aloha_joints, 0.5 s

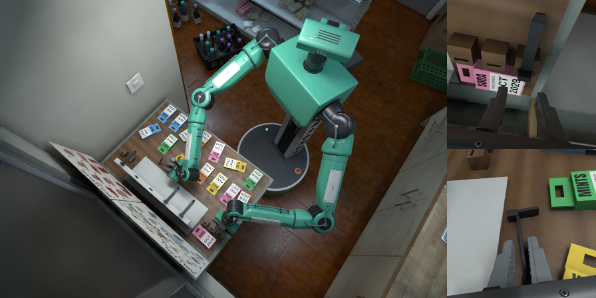R joints 68 1 -99 48 33 -94 -59, 750 -124 28, 36 -69 -63, -88 -47 1, 17. L joints 46 43 -53 94 34 -80 60, 697 320 91, 47 16 -87, -32 95 0, 34. Torso joints 741. Base. Camera 745 407 1441, -20 -30 -93, -85 53 1
[0.807, 0.744, -0.927, 1.645, 0.592, -1.390, 1.043, 0.31, 1.189, 0.019, -1.729, 0.846, 0.581, -1.634, -1.037, 0.15, 0.741, 0.000, 0.000, 0.000]

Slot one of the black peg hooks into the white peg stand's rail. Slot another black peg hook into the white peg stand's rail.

[0.807, 0.744, -0.927, 1.645, 0.591, -1.390, 1.043, 0.31, 1.206, 0.033, -1.720, 0.882, 0.586, -1.658, -1.040, 0.00, 0.741, 0.000, 0.000, 0.000]
